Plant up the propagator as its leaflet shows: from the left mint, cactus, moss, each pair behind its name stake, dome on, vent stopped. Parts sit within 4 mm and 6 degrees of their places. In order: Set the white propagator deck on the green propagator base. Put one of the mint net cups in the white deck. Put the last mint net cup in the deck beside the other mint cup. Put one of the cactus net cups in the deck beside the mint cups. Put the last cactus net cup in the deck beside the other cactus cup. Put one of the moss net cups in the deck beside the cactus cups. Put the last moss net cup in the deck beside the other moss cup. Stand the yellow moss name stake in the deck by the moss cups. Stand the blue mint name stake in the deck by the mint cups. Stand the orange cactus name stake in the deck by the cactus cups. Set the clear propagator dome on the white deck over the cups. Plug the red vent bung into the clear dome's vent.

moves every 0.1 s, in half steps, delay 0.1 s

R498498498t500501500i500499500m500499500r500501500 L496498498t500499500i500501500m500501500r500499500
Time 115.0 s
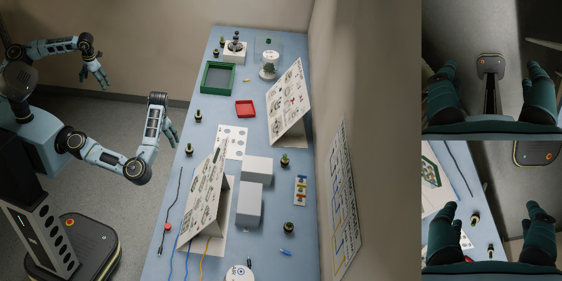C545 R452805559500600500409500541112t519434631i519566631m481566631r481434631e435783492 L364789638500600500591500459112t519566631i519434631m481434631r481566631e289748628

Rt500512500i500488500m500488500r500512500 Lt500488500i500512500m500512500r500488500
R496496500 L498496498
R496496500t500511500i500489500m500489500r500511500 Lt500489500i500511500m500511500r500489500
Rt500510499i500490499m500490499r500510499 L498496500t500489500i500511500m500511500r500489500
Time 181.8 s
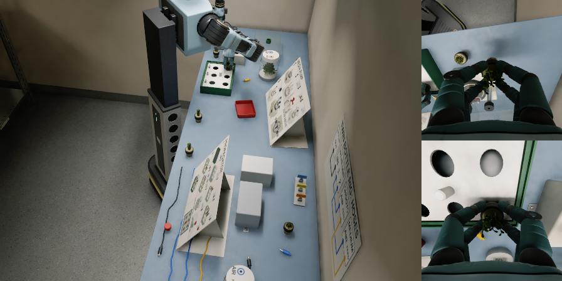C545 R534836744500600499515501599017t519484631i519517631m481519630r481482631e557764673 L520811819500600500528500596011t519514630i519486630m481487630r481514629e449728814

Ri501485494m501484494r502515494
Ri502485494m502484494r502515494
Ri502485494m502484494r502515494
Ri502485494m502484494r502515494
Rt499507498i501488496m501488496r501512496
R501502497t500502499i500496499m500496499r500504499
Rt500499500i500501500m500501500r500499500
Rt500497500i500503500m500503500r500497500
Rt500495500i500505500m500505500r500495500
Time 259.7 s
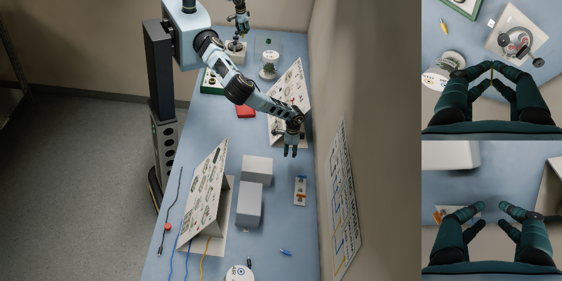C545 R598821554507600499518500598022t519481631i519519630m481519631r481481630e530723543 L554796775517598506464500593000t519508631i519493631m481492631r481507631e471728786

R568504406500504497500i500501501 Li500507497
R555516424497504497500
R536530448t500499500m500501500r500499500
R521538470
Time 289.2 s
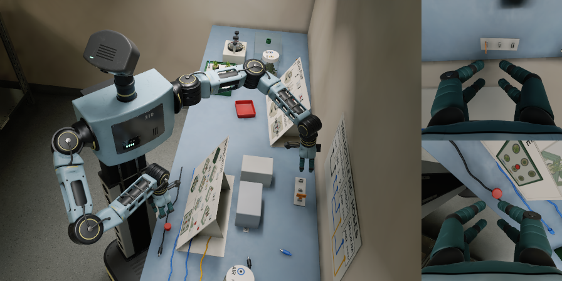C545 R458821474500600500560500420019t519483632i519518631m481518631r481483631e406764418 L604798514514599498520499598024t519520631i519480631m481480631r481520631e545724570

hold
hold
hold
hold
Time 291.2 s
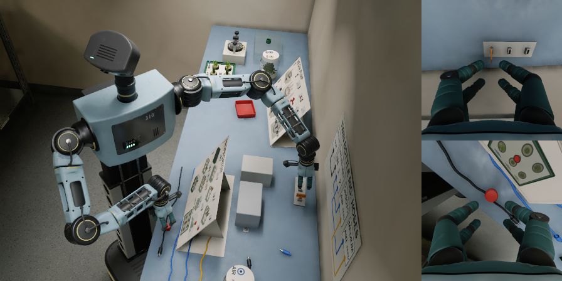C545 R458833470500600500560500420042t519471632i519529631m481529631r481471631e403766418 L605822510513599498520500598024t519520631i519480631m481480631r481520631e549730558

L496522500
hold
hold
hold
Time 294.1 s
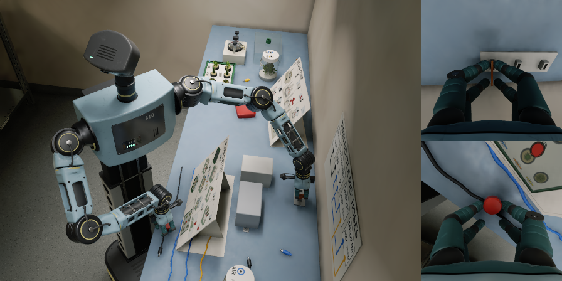C545 R458846470500600500560500420026t519480632i519523632m481520631r481480631e403770422 L605840510514599497521500598004t519510631i519489631m481489631r481511631e550738548

Rm500495500r500505500 Lt500499500i500501500m500505500r500495500
Ri500499500m500495500r500505500 Lt500497498i500505498m500504498r500496498
Rm500495500r500505500 Lt500495497i500508496m500507496r500494496
Rm500495500r500505500
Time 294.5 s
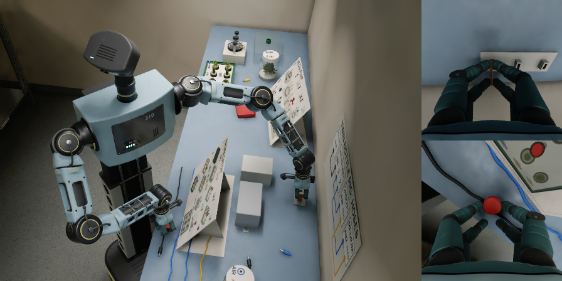C545 R458846470500600500560500420027t519480631i519523631m481515631r481486631e403770422 L605840510514599497521500598001t519508632i519491632m481492632r481508632e550738548

Rm500495500r500505500 L496496502t500496498i500507497m500506497r500494497
Rm500495500r500505500 L496482502
Rm500495500r500505500 L496462502
Rm500495500r500505500 L496436502
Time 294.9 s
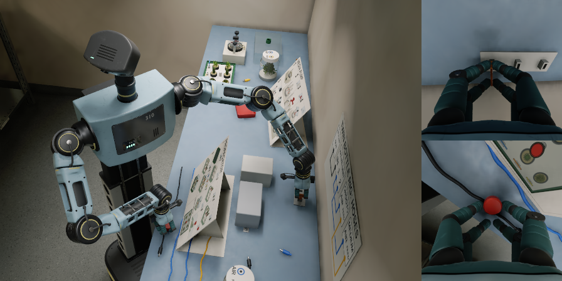C545 R458846470500600500560500420028t519480631i519524632m481509631r481491631e403770422 L605839510514599497521500598000t519507631i519492631m481493631r481508631e550737549

R497496499t500504499i500492498m500495498r500505498 L496414500
R496480500t500508497i500486495m500490494r500510494 L496392500498502501500
R495456498t500511496i500482493m500485491r500514491 L492378497
R493424499i500483494m500486492 L476380492500510500500
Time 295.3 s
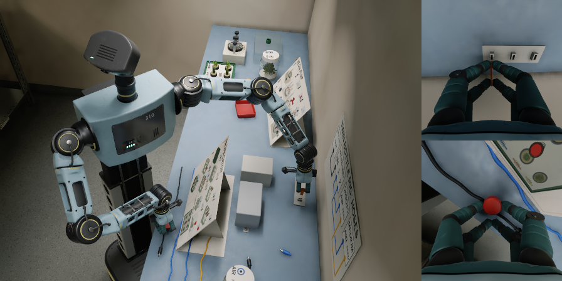C545 R458846470500600500560500420025t519480631i519522631m481506631r481494631e403770421 L605827510514599497521500598000t519507631i519492631m481493631r481508631e550732555

R495396498t500511497r500514493 L458392484500518500500
R494376497500498500500e507462469 L433414472500530500500
R492370493500494500500e510456468 L415430463500540500500
R486388482500482500500e502452465 L403440456500546500500
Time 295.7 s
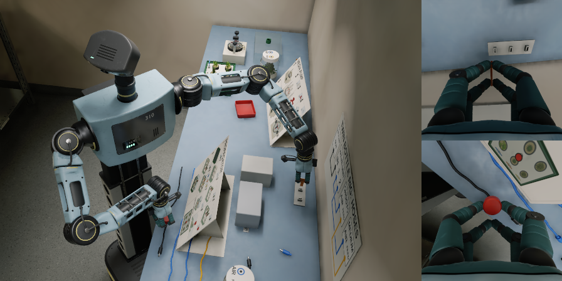C545 R458831470501600500560500420024t519481630i519521631m481505630r481494630e402766418 L600810507514599495529500596000t519507631i519492631m481493631r481508631e547726565

R478414471501470502500 L396444453500550500500
R471444461499458503500 L392446453501550502500
R467468454498452501500 L391446451501550502500
R466482452500450500500 L391448451501550502500
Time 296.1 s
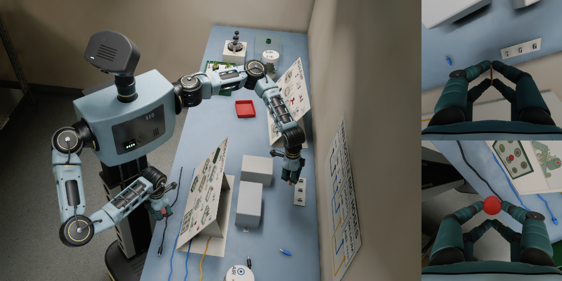C545 R455816466500600501570500429024t519481631i519521631m481505630r481494630e401758412 L585801500513599492552500585000t519507631i519492631m481493631r481508631e545725571

R465490451500450500500 L392448453500552500500
R465492451500448500500 L392448453500552500500
R465492451500448500500 L392448453501552502500
R467492450498448501500 L392448453501550502500
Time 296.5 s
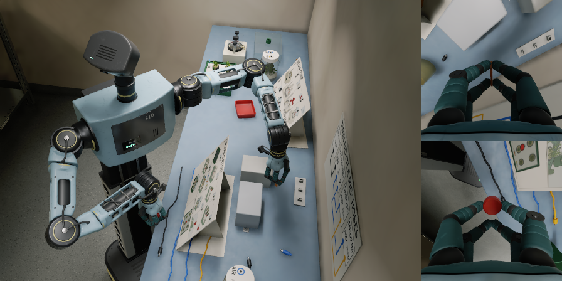C545 R450813458500600501587500451024t519481631i519521631m481505630r481494630e393752407 L568792492511599489574499567000t519507631i519492631m481493631r481508631e544724572

R465492451498448501500 L392448453501552502500
R465492451498448501500 L392448453501550502500
R465492451500450500500 L391448451501552502500
R467492450500450500500 L392448453501550502500
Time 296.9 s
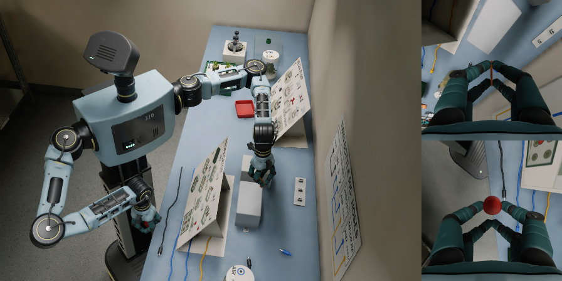C545 R445812450500600500598500478024t519481631i519521631m481505630r481494630e384746405 L551784485507599487590499544000t519507631i519492631m481493631r481508631e546723568

R465492451500450500500e446460496 L392450453500550500500e523466441
R465492451500448500500 L394448452498550501500
R466492452500448500500 L396448453500550500500
R466492452500448500500 L398450456501550502500
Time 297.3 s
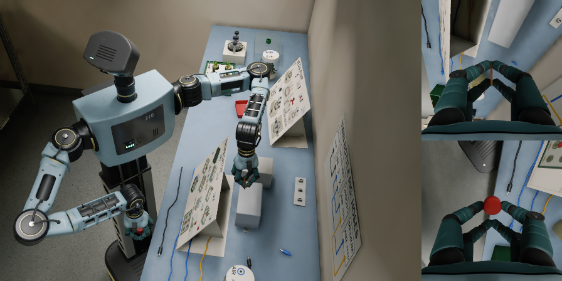C545 R440811442500600500600499506024t519481631i519521631m481505630r481494630e374740405 L534776476504599486598499518000t519507631i519492631m481493631r481508631e549720559

R468492451498448501500 L404454458501546502500
R467492450498448501500 L419460466499538503500
R468492451498448501500 L439470473498528501500
R466492452500448500500 L463482485498518501500
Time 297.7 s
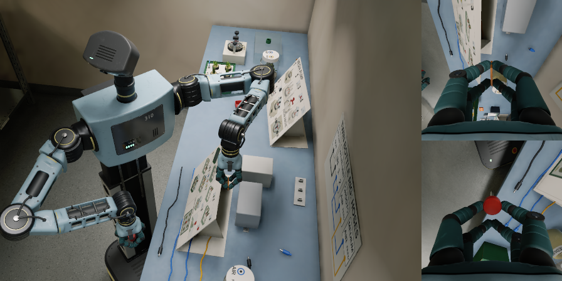C545 R435810434500600501594500535024t519481631i519521631m481505630r481494630e366735406 L519768469500599486600499492000t519507631i519492631m481493631r481508631e551715547

R466492452500448500500
R466492452500448500500 L491496500
R469492453498450501500 L496498502
R472492458498456501500
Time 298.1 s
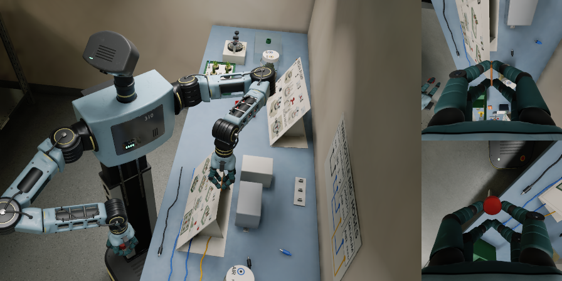C545 R429809426500600501580499560024t519481631i519521631m481505630r481494630e357732409 L514766467498599486599499485000t519507631i519492631m481493631r481508631e551713543

R477494465498462501500
R484496479
hold
R496498497
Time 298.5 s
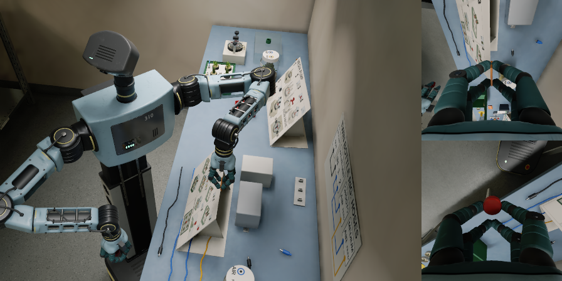C545 R425808420500600501565500576024t519481631i519521631m481505630r481494630e353730411 L514766467498599485599500485000t519507631i519492631m481493631r481508631e551713543

R498498501500498500500
hold
hold
hold
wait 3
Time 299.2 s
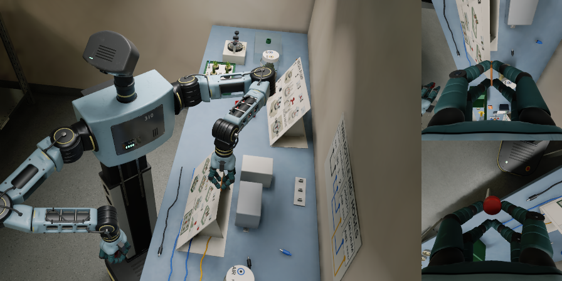C545 R425808419500600501563500578024t519481631i519521631m481505630r481494630e352730412 L514766467498599485599500485000t519507631i519492631m481493631r481508631e551713543

R502500504 L502500504
hold
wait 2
L499498503
Lt500497499i500508496m500505498
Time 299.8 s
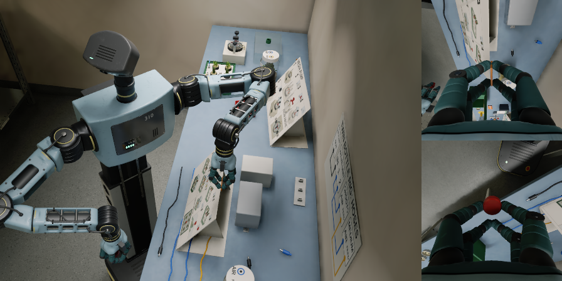C545 R425808419500600501563500578024t519481631i519521631m481505630r481494630e353730412 L514766467498599485599500485000t519507631i519492631m481493631r481508631e551713543

hold
B497500501
B489498503
B477496506
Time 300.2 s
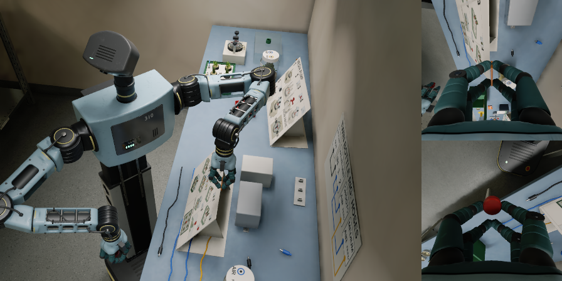C545 R425808419500600501563500578024t519481631i519521631m481505630r481494630e352730412 L514766468498599486599500485000t519508631i519492631m481493631r481508631e551713544

B464494510
Rt500511496i500484495 B454492512
B446490514
B441490516
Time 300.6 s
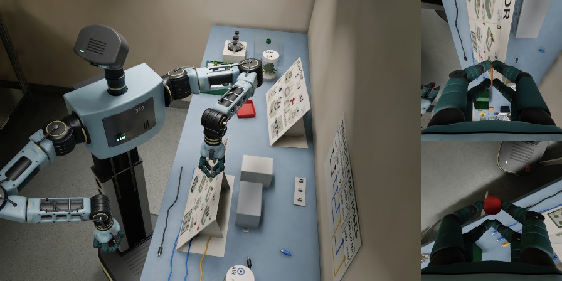C545 R416808432500600501560500580024t519481631i519521631m481505630r481494630e344730420 L503766483499599485599500488000t519508631i519492631m481493631r481508631e540713558

B439489517
B439489517
B441489516
Li500506497 B445491515
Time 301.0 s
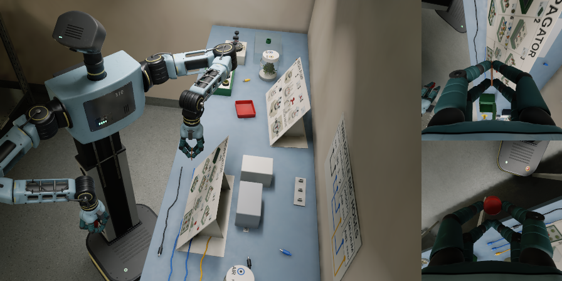C545 R400808450500600501556500583024t519482630i519522631m481505630r481494630e330730434 L485766506499599485600500493000t519508631i519492631m481493631r481508631e518713581

B453492513
B462493510
L504502499 B473495507
B485498504
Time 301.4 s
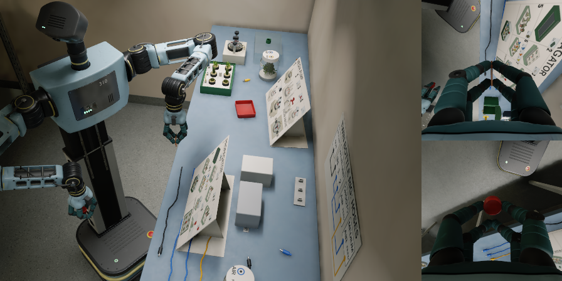C545 R387807463500600500553500585024t519482630i519522631m481505630r481494630e318730445 L470766522500599485600499497000t519507631i519492630m481493631r481508631e499713599

hold
B499504501
B498510503
B496515504
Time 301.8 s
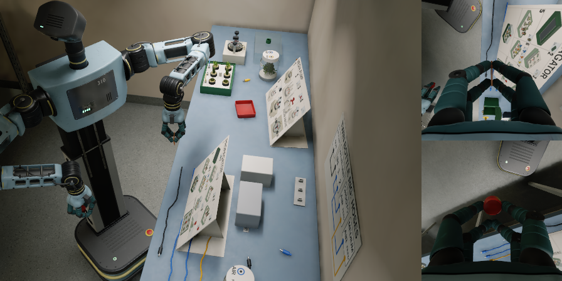C545 R387808464500600501553499585024t519482630i519522631m481505630r481494630e316730448 L470766523500599486600499497000t519507631i519492630m481493631r481508631e496713603

B495520506
B493525507
L500498506500500500500 B492530508
B491534510
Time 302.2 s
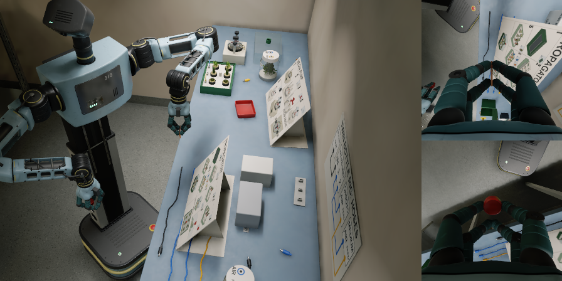C545 R394808474500600501551500586024t519482630i519522631m481505630r481494630e322730454 L475766535501599485600499499000t519507631i519492630m481493631r481508631e500713613

B489539511
B488543512
B487547513
B486550515
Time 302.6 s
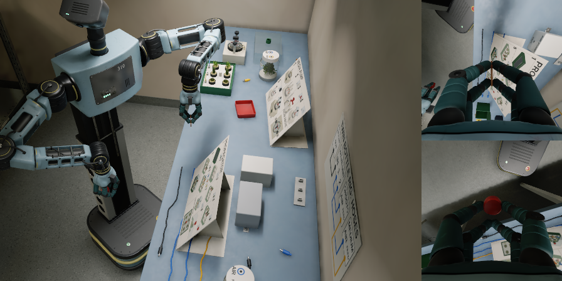C545 R409808492500600501548499588024t519482630i519522631m481505630r481494630e339730472 L487766556501599486600499503000t519507631i519492630m481493631r481508631e509713638

B485554515
B485557516
B484560517
B483562518
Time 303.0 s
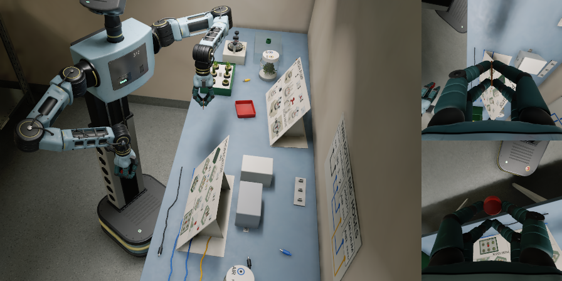C545 R423808513500600501544499590024t519482630i519522631m481505630r481494630e352730487 L499766581502599486600499508000t519507631i519492630m481493631r481508631e516713659

B482564518
B481566519
B481568519
B481568519
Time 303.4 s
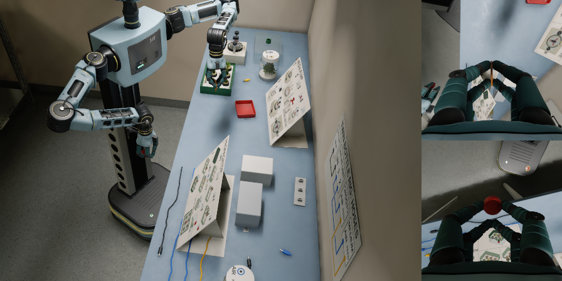C545 R441808542500600501538499592024t519482630i519522631m481505630r481494630e371730511 L512766614502599486599499513000t519507631i519492630m481493631r481508631e525713692

B481568519
B481569520
B481569520
B481568519
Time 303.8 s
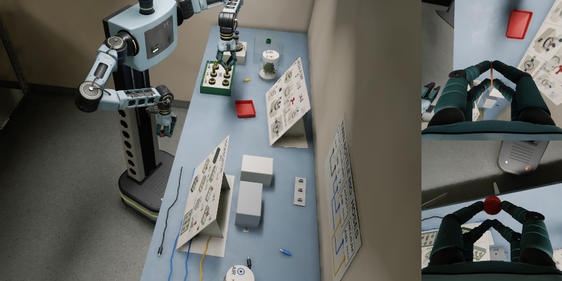C545 R458808574500600501533500594024t519482630i519522631m481505630r481494630e390730538 L525766649503599486598500519000t519507631i519492630m481493631r481508631e533713729

B481567519
B482565519
B482563518
B483561517
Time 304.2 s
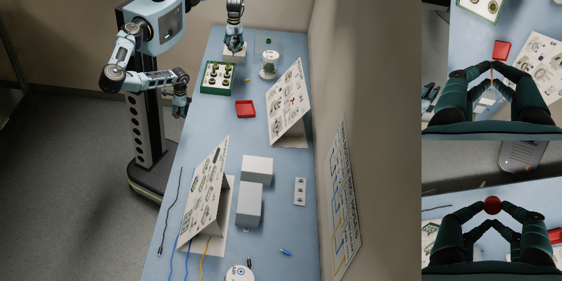C545 R472808605500600500527500596024t519482630i519522631m481505630r481494630e406730566 L535766685504599486597500525000t519507631i519492630m481493631r481508631e538713764

B484559517
B485556516
B485553515
B486550514
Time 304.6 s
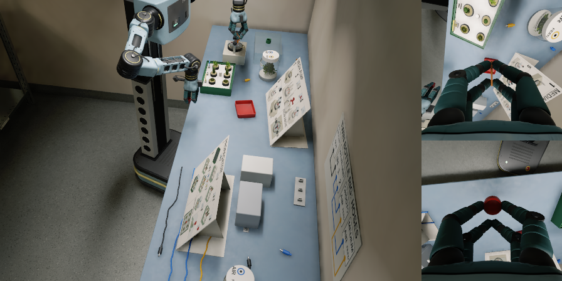C545 R483808633500600500522500597024t519482630i519522631m481505630r481494630e420730591 L542766716505599486595500530000t519507631i519492630m481493631r481508631e541713796

B488546513
B489541512
B490537510
Lt500495498i500506498 B491533509
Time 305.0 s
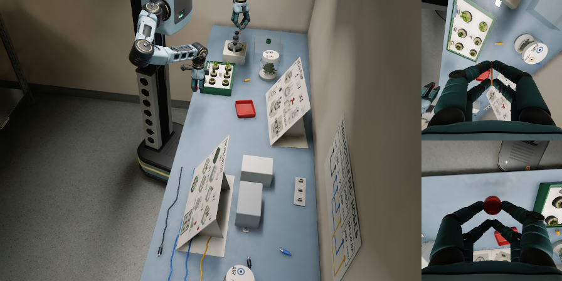C545 R491808655499600500519500598024t519482630i519522631m481505630r481494630e430730611 L546766740505599486594500533000t519507631i519492630m481493631r481508631e543713821

B492528508
B494523507
B496518505
B497513503
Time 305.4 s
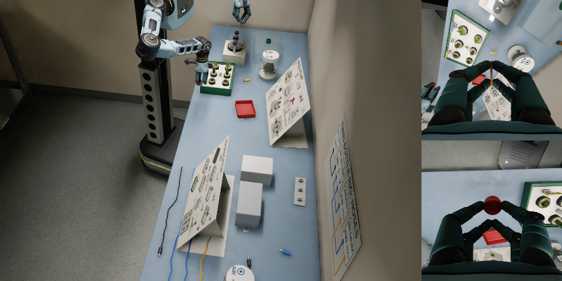C545 R495808668500600500516500599024t519482630i519522631m481505630r481494630e435730624 L548766755506599486593500536000t519507631i519491631m481493631r481508631e543713837

B498508502
hold
hold
L494500496
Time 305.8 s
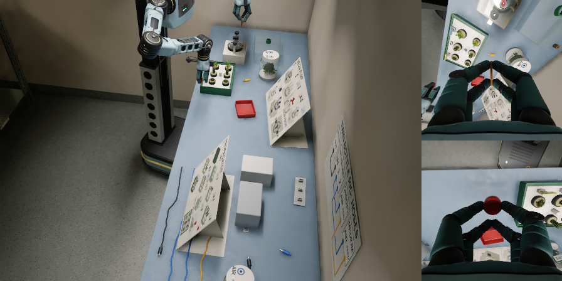C545 R496808671500600500516500599024t519482630i519522631m481505630r481494630e437730628 L549766758506599487593500536000t519507631i519491631m481493631r481508631e543713841

L484512491500504500500
L471526487500510500500
L449548474500516500500
L431564463500522500500
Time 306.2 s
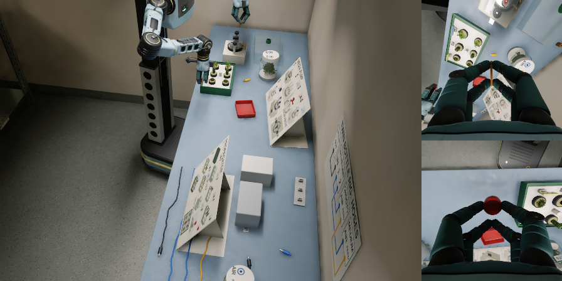C545 R496808671500600501516500599024t519482630i519522631m481505630r481494630e437730628 L546768756505599487594499533000t519507631i519491631m481493631r481508631e544714840

L418576452500526500500
L410582448500528500500
L404586446500528500500
L404588448498528500500e532532403
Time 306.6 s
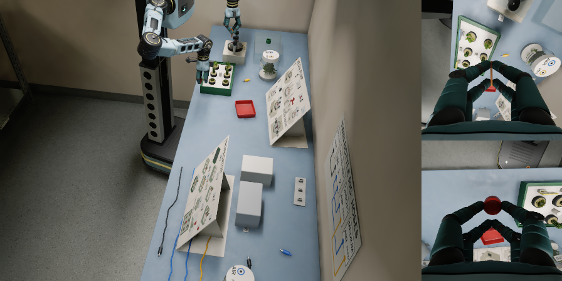C545 R496808671500600500516500599024t519482630i519522631m481505630r481494630e437730628 L534781748504599487598499520000t519507631i519491631m481493631r481508631e549717831

L404588448498530500500
L404588448498530500500
L404588448500530500500
L406588448500528500500
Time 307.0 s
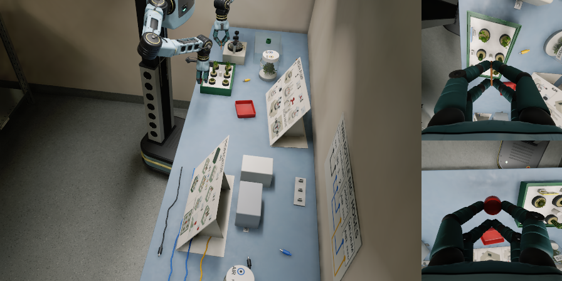C545 R496808671500600500516500599024t519482630i519522631m481505630r481494630e437730628 L519795739502599486600499504000t519507631i519491631m481493631r481508631e554723814

L414590452498526500500
L426594459498524502500
L443594472498518500500
L461592482498512500500
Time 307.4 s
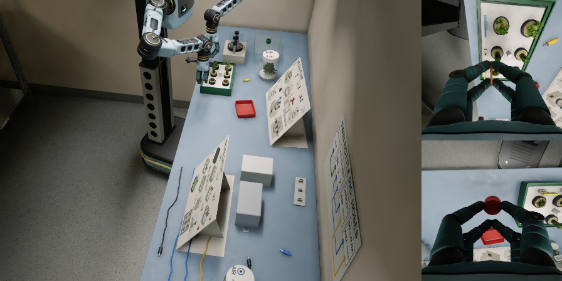C545 R496808671500600501516500599024t519482630i519522631m481505630r481494630e437730628 L506810731500599487599499489000t519507631i519491631m481493631r481508631e553732796

L478582491
L490568498498504500500
L496544500
hold
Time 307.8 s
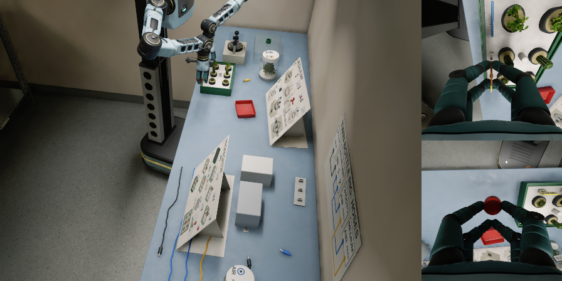C545 R496808671500600501516500599024t519482630i519522631m481505630r481494630e437730628 L502823729499599486599499485000t519507631i519491631m481493631r481508631e550741790

L500508502500500500500
hold
hold
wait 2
Lt500496499i500508497r500495498
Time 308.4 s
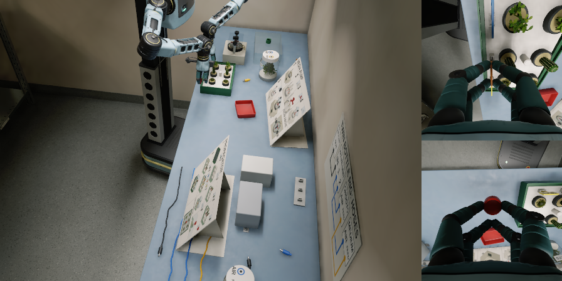C545 R496808671500600501516499599024t519482630i519522631m481505630r481494630e437730628 L502825729499599486599499485000t519507631i519491631m481493631r481508631e550743790

L500500504
hold
hold
L500508506
L502516508
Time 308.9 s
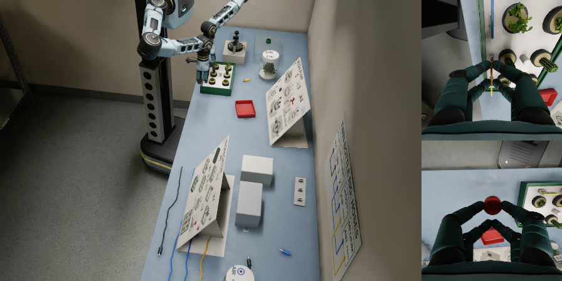C545 R496808671500600501516499599024t519482630i519522631m481505630r481494630e437730628 L502825729499599486599499485000t519507631i519492631m481493631r481508631e550743790

L502522508
L500524506
L500524504
L500522502
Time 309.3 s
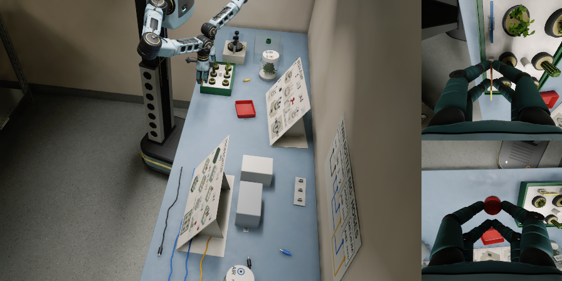C545 R496808671500600501516499599024t519482630i519522631m481505630r481494630e437730628 L502828730499599486599499485000t519507631i519492631m481493631r481508631e550744790

hold
L498508502
hold
hold
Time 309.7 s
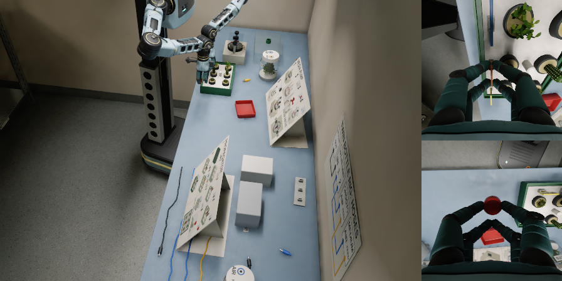C545 R496808671500600501516499599024t519482630i519522631m481505630r481494630e437730628 L502831730499599486599499485000t519507631i519492631m481493631r481508631e549746790

hold
Lt500502500i500499500m500499500r500501500
hold
Lm500499500r500501500
Lt500502500i500499500m500499500r500501500
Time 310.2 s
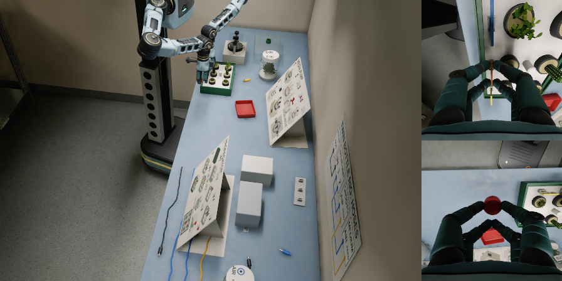C545 R496808671500600501516499599024t519482630i519522631m481505630r481494630e437730628 L502831730499599486599499485002t519509631i519491631m481491631r481509631e549746790

Lm500499500r500501500
Lt500502500i500499500m500499500r500501500
Lt500502500i500499500m500499500r500501500
Li500499500m500499500r500501500
